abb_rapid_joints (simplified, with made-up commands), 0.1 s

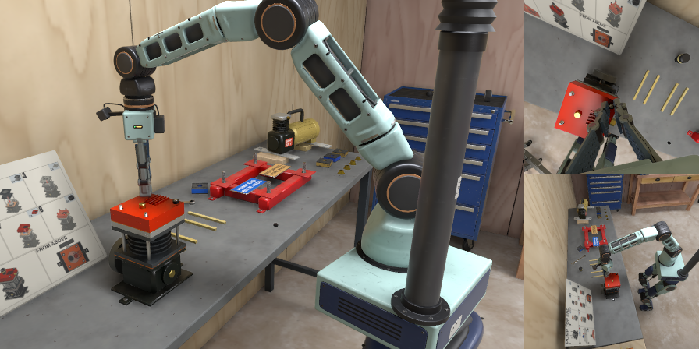R joints -33 34 -16 78 10 69 145, 552 210 220, 0 0 -100, 77 -64 0, 12. Torso joints 396. Base. Camera -294 757 605, 62 -70 -34, -74 -67 2
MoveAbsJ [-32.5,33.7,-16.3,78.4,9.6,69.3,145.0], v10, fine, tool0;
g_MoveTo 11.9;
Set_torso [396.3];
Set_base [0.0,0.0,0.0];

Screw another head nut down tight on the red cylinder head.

MoveAbsJ [-32.6,33.7,-16.4,78.4,9.6,69.3,145.2], v10, fine, tool0;
g_MoveTo 23.1;
Set_base [-0.1,-0.1,0.0];
